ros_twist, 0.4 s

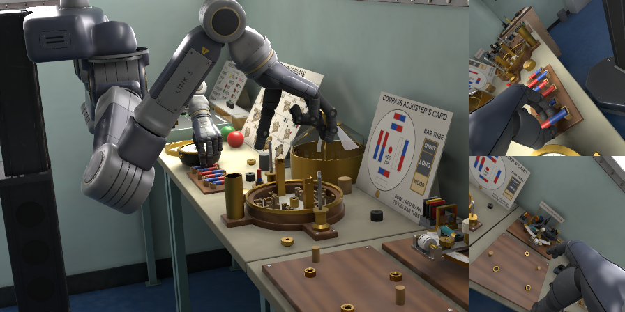R 328 -505 307, 0 0 -100, 100 0 0, 96, tips 15 -12 123, 24 105 124, 6 106 125, -10 40 66, -22 39 60. L 374 373 31, 0 -7 -100, -1 100 -7, 16, tips 15 -31 124, 24 -62 126, 6 -62 125, -10 -40 66, -22 -39 60. Base. Camera -67 -1553 588, 26 93 -26, 96 -28 -6

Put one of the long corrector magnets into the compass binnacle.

right_twist: {linear: {x: 0.000, y: 0.000, z: 0.000}, angular: {x: 0.00, y: 0.00, z: 0.00}}
right_gripper: {position: 0.096}
right_thumb: {thumb_x: 0.000, thumb_y: 0.000, thumb_z: 0.000}
right_index: {index_x: 0.000, index_y: 0.000, index_z: 0.000}
right_middle: {middle_x: 0.000, middle_y: 0.000, middle_z: 0.000}
right_ring: {ring_x: 0.000, ring_y: 0.000, ring_z: 0.000}
right_little: {little_x: 0.000, little_y: 0.000, little_z: 0.000}
left_twist: {linear: {x: 0.002, y: 0.000, z: -0.003}, angular: {x: 0.00, y: 0.00, z: 0.00}}
left_gripper: {position: 0.005}
left_thumb: {thumb_x: 0.000, thumb_y: -0.013, thumb_z: 0.000}
left_index: {index_x: 0.000, index_y: 0.019, index_z: 0.000}
left_middle: {middle_x: -0.002, middle_y: 0.012, middle_z: 0.000}
left_ring: {ring_x: 0.000, ring_y: 0.000, ring_z: 0.000}
left_little: {little_x: 0.000, little_y: 0.000, little_z: 0.000}
cmd_vel: {linear: {x: 0.000, y: 0.000}, angular: {z: 0.000}}
